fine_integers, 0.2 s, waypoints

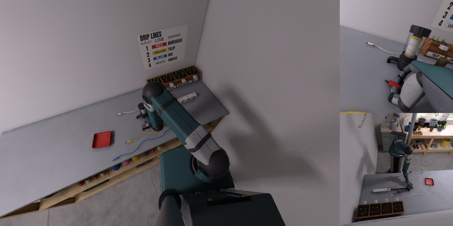R 445 328 859, -5 43 -90, 99 13 1, 2, tips 18 34 106, 19 57 108, 7 45 62. Base. Camera 8 166 1742, 52 -6 -85, -10 -99 0
44459,32812,85892,-18353,-20928,-4271,189,1829,3407,10573,1897,5740,10801,655,4453,6249,0,0,0

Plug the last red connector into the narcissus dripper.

44436,32956,85701,-18784,-18928,-5869,0,1865,3650,10487,1969,5237,10561,656,4455,6238,-2,0,5
